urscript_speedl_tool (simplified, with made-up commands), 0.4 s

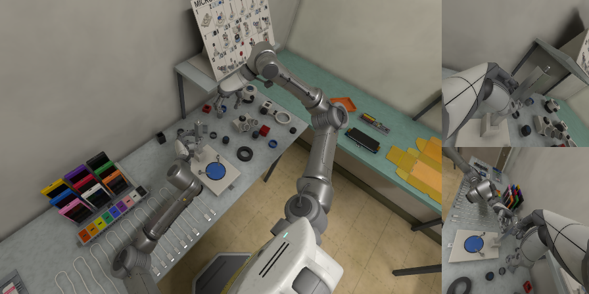R 72 642 611, 1 100 0, -96 0 -27, 50, tips 13 17 134, 26 84 135, 7 84 135, -11 43 71. L -48 788 574, 63 34 70, 74 -1 -67, 18, tips 16 -34 134, 26 -69 135, 8 -69 135, -11 -47 60. Base. Camera 995, 6 83 55, 100 -7 0

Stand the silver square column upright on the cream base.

right: speedl(in_tool([0.000, 0.000, 0.000, 0.00, 0.00, 0.00]), a=5)
right: rq_move(130)
right: set_thumb([0.000, 0.000, 0.000])
right: set_index([0.000, 0.000, 0.000])
right: set_middle([0.000, 0.000, 0.000])
right: set_ring([0.000, 0.000, 0.000])
left: speedl(in_tool([-0.005, 0.000, 0.002, 0.00, 0.00, 0.00]), a=5)
left: rq_move(246)
left: set_thumb([0.000, 0.000, 0.000])
left: set_index([0.000, 0.000, 0.000])
left: set_middle([0.000, 0.000, 0.000])
left: set_ring([0.000, 0.000, 0.000])
set_base([0.000, 0.000, 0.000])
